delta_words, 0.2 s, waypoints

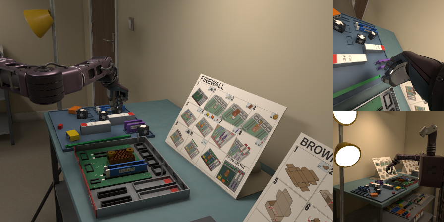R -176 413 1152, 0 100 -1, 43 1 90, 15, tips 13 25 104, 20 53 105, 5 53 105, -9 34 55, -19 34 49. Base. Camera 554, 1 34 94, 100 -4 0

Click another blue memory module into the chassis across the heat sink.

R left 36 down 25 away 145 ccw 23 close 1t500500500i500499500m500500500r500500499l500500499 B500500500
